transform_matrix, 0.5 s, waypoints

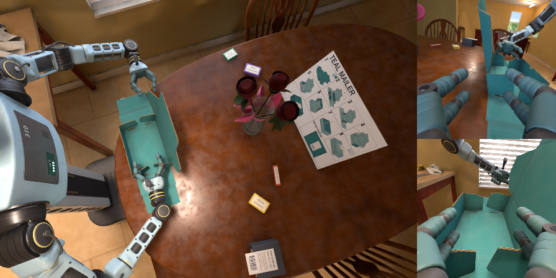R 342 -55 846, 0 99 -11, 100 1 7, 81, tips 19 -49 131, 19 49 131, -19 49 131, -19 -49 131. L 429 261 855, 7 -100 -4, -99 -8 15, 50, tips 19 33 131, 19 -33 131, -19 -33 131, -19 33 131. Base. Camera 511 -300 1825, 10 25 -96, 94 -34 1
right matrix: -0.071 0.997 0.002 0.342 0.107 0.005 0.994 -0.055 0.992 0.071 -0.108 0.846; gripper: 0.081; thumb: 0.019 -0.049 0.131; index: 0.019 0.049 0.131; middle: -0.019 0.049 0.131; ring: -0.019 -0.049 0.131
left matrix: 0.151 -0.986 0.075 0.429 -0.029 -0.080 -0.996 0.261 0.988 0.148 -0.041 0.855; gripper: 0.050; thumb: 0.019 0.033 0.131; index: 0.019 -0.033 0.131; middle: -0.019 -0.033 0.131; ring: -0.019 0.033 0.131
base: 0.000 0.000 0.000

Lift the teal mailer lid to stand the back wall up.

right matrix: -0.074 0.997 0.006 0.345 0.103 0.002 0.995 -0.054 0.992 0.074 -0.102 0.840; gripper: 0.083; index: 0.019 0.050 0.131; middle: -0.019 0.052 0.131; ring: -0.019 -0.051 0.131
left matrix: -0.423 -0.905 -0.034 0.401 -0.127 0.097 -0.987 0.281 0.897 -0.414 -0.156 0.851; gripper: 0.049; thumb: 0.019 0.034 0.131; ring: -0.019 0.034 0.130
